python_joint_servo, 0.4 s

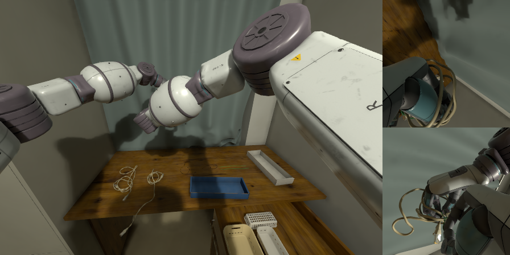R joints 139 -4 -131 83 -155 105 -113, 864 32 654, 50 -87 -2, 62 34 70, 0, tips 22 50 134, 28 64 136, 9 56 79. L joints 123 30 -94 60 140 -49 110, 957 14 696, 20 -97 12, -39 4 92, 0, tips 14 -49 153, 30 -58 153, 6 -64 155. Torso joints 520. Base. Head 0 23. Camera 178 0 770, 92 0 -39, 0 -100 0
right.servo_j([2.422, -0.064, -2.293, 1.446, -2.711, 1.829, -1.976])
right.gripper.move(0.000)
right.move_thumb(0.022, 0.050, 0.134)
right.move_index(0.028, 0.064, 0.136)
right.move_middle(0.009, 0.056, 0.079)
left.servo_j([2.143, 0.523, -1.643, 1.053, 2.445, -0.855, 1.919])
left.gripper.move(0.000)
left.move_thumb(0.014, -0.049, 0.153)
left.move_index(0.030, -0.058, 0.153)
left.move_middle(0.006, -0.064, 0.155)
torso.move(0.520)
base.move(0.000, 0.000, 0.000)
head.move(-0.001, 0.400)

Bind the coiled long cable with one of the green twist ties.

right.servo_j([2.418, 0.023, -2.188, 1.514, -2.719, 1.795, -1.894])
right.move_thumb(0.025, 0.059, 0.129)
right.move_index(0.030, 0.056, 0.131)
left.servo_j([2.154, 0.544, -1.651, 1.102, 2.429, -0.807, 1.943])
left.move_thumb(0.023, -0.066, 0.149)
left.move_index(0.029, -0.052, 0.151)
left.move_middle(0.007, -0.058, 0.152)
torso.move(0.519)
